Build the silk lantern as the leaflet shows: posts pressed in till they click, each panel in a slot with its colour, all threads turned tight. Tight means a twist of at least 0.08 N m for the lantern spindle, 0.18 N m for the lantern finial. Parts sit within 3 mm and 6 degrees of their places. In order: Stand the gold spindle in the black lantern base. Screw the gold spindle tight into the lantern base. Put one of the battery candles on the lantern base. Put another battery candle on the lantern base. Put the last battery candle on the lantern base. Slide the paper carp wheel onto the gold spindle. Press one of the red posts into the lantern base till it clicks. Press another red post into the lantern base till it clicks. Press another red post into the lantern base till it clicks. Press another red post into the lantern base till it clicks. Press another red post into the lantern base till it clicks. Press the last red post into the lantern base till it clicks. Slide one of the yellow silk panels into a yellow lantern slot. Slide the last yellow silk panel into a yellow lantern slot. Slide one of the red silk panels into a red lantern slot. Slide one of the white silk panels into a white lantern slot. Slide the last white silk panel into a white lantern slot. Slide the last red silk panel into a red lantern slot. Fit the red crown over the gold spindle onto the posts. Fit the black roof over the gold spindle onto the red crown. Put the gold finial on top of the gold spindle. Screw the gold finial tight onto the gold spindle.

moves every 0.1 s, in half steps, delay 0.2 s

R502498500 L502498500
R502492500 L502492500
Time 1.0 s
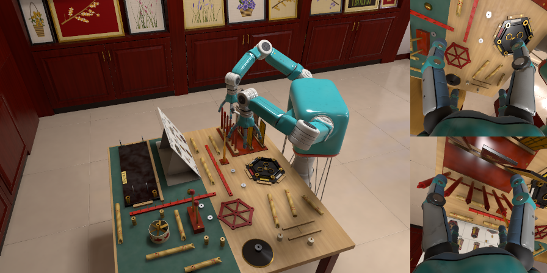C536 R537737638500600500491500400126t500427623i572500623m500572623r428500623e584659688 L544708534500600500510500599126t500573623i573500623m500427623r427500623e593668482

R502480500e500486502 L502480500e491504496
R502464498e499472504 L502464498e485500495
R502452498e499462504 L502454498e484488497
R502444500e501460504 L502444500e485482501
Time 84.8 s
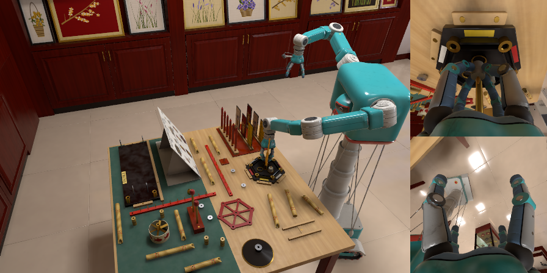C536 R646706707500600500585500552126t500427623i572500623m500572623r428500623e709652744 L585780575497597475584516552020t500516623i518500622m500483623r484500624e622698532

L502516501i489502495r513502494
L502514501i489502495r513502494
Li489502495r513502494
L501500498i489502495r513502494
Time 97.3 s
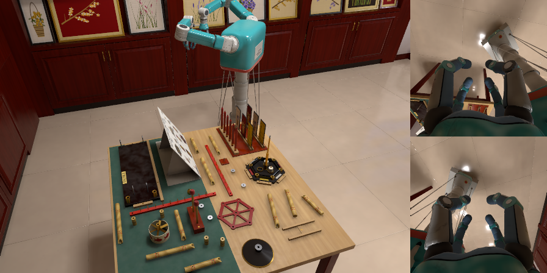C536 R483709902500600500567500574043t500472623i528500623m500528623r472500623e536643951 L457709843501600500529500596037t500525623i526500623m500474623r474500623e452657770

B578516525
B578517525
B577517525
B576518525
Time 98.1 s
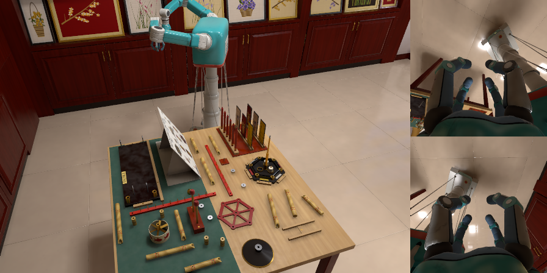C536 R403709898500600500544500590043t500472623i528500623m500528623r472500623e440643960 L395709834501600500501500600037t500525623i526500623m500474623r474500623e410657762

B569521521
B567521519
B565522518
B563522517
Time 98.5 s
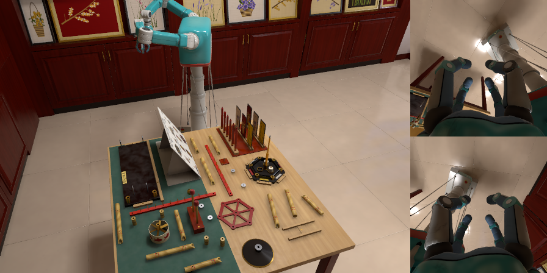C536 R367709889500600500532500595043t500472623i528500623m500528623r472500623e396643955 L367709824501600500488500599037t500525623i526500623m500474623r474500623e392657755

B560523516
B558523515
B556524514
B553524513
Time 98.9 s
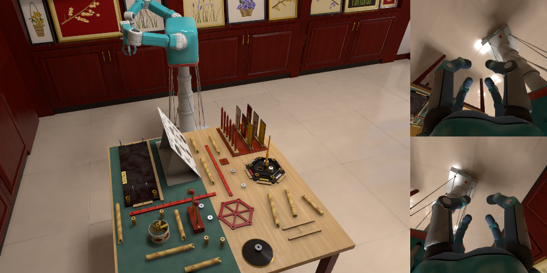C536 R336709877500600500521500598043t500472623i528500623m500528623r472500623e357643945 L344709812501600500477500597037t500525623i526500623m500474623r474500623e376657746

L503498500500502500500 B551525511
B548526509
B545526507
B542527505
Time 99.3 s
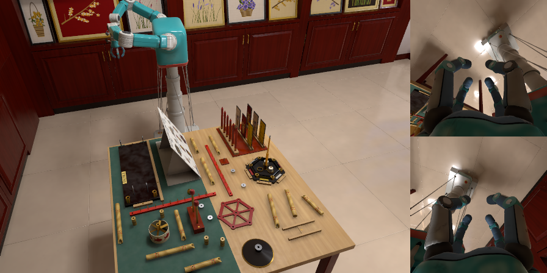C536 R310709863500600500511500599043t500472623i528500623m500528623r472500623e325643934 L325709800501600500468500595037t500525623i526500623m500474623r474500623e364657738

B539527504
L503496501 B536528502
B533528500
B531529498
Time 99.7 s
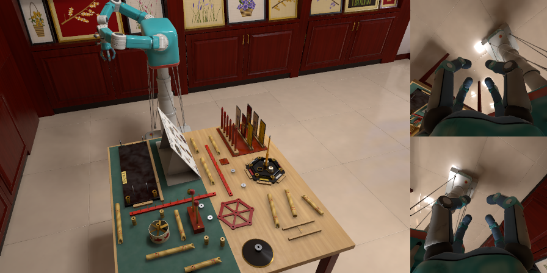C536 R292709851500600500503500600043t500472623i528500623m500528623r472500623e300643922 L311709789501600500460500592037t500525623i526500623m500474623r474500623e354657730

B528529497
B525530495
B523530493
B520530490
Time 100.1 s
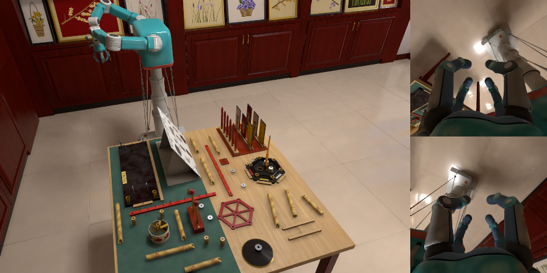C536 R279709841500600500497500600043t500472623i528500623m500528623r472500623e284643913 L301709780501600500455500589037t500525623i526500623m500474623r474500623e349657724

B517531488
B514531486
L504496503 B511531485
B509531483
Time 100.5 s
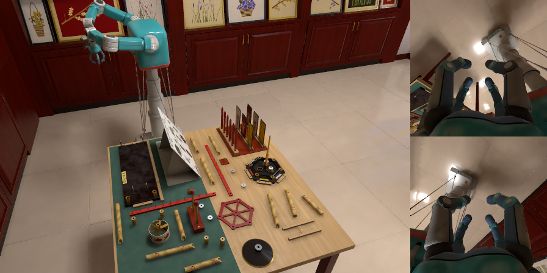C536 R273709836500600500494500600043t500472623i528500623m500528623r472500623e276643909 L297709776501600500453500588037t500525623i526500623m500474623r474500623e346657722

hold
hold
hold
hold
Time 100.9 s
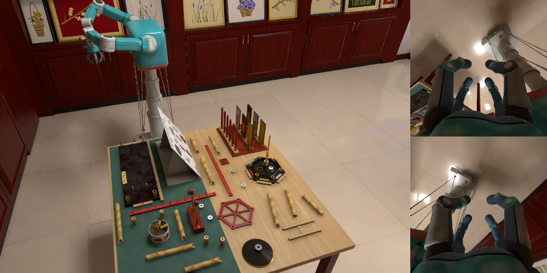C536 R271709839500600500498500600043t500472623i528500623m500528623r472500623e276643910 L293709778501600500456500590037t500525623i526500623m500474623r474500623e339657721

L503498496
hold
hold
hold
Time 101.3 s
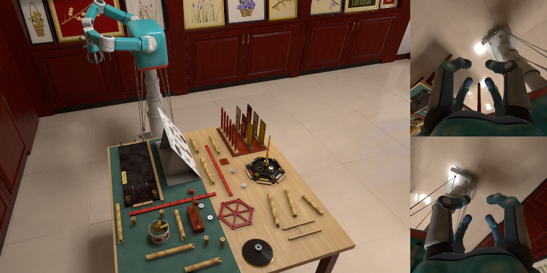C536 R271709838500600500497500600043t500472623i528500623m500528623r472500623e275643910 L293709777501600500455500589037t500525623i526500623m500474623r474500623e340657721

hold
hold
B500500500
B501500501
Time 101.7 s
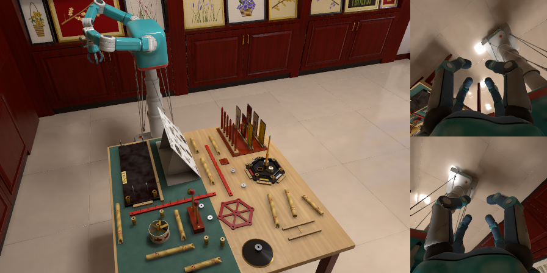C536 R271709838500600500497500600043t500472623i528500623m500528623r472500623e275643910 L293709777501600500455500589037t500525623i526500623m500474623r474500623e340657721

B504500501
B508500503
B511500506
B514501508
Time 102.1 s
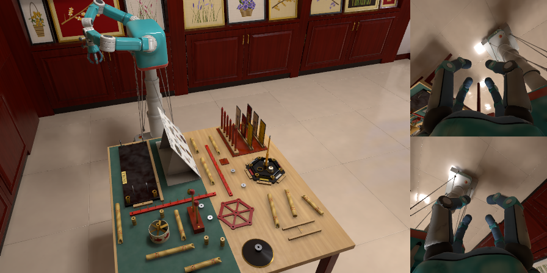C536 R270709837500600500496500600043t500472623i528500623m500528623r472500623e273643908 L293709776500600500454500589037t500525623i526500623m500474623r474500623e340657720

B517501510
B520502510
B524502511
B527503512
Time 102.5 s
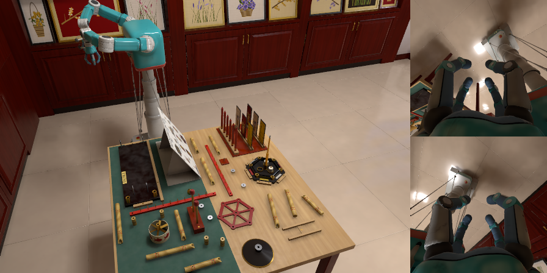C536 R263709829500600500491500600043t500472623i528500623m500528623r472500623e263643901 L289709770500600500450500587037t500525623i526500623m500474623r474500623e339657717

B530504512
B534504511
B537505510
B539505513
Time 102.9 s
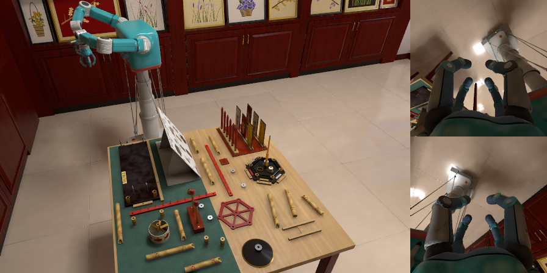C536 R252709816500600500483500599043t500472623i528500623m500528623r472500623e246643887 L283709759500600500443500582037t500525623i526500623m500474623r474500623e337657710

B542506513
B546507514
B549507515
B551508516
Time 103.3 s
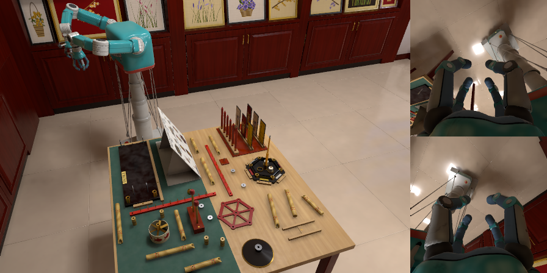C536 R239709797500600500473500596043t500472623i528500623m500528623r472500623e226643868 L275709743500600500435500576037t500525623i526500623m500474623r474500623e334657700

B554508518
B557509519
B560509521
R500498498 L502498498 B562510523
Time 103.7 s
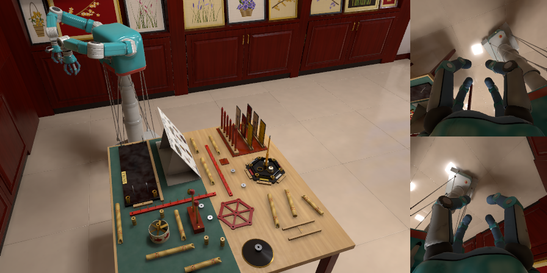C536 R224709772500600500462500593043t500472623i528500623m500528623r472500623e203643841 L266709723500600500427500568037t500525623i526500623m500474623r474500623e329657687

B564510525
L502498500 B566511526
B569512527
B571513528
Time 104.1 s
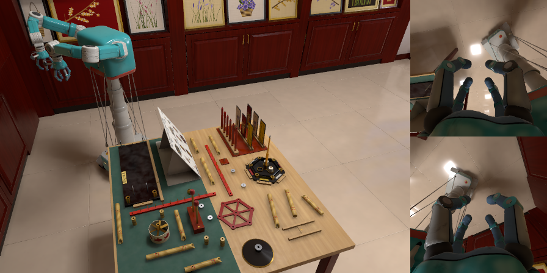C536 R210709741500600500450500587043t500472623i528500623m500528623r472500623e180643806 L259709698500600500418500558037t500525623i526500623m500474623r474500623e327657671

B573513530
B575513531
R502498500 B576514532
B577515532
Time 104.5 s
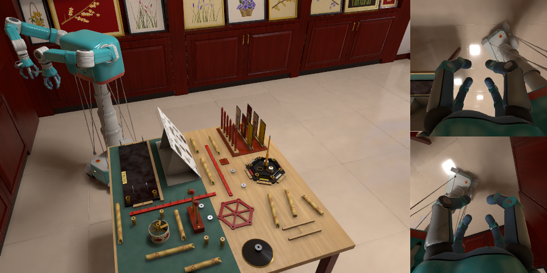C536 R200709705500600500437500578043t500472623i528500623m500528623r472500623e160643764 L255709670500600500410500544037t500525623i526500623m500474623r474500623e326657653

B578516533
B578517534
B578517534
B579518534
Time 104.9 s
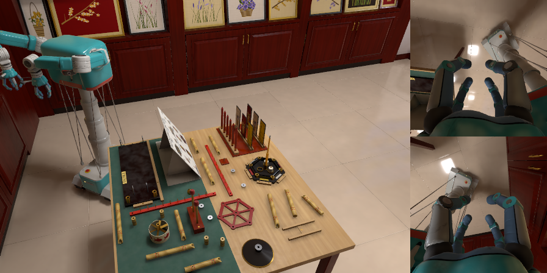C536 R195709663500600500425500567043t500472623i528500623m500528623r472500623e146643716 L255709638500600501404500529037t500525623i526500623m500474623r474500623e328657633

B579519534
B579520536
B578521536
B578522534
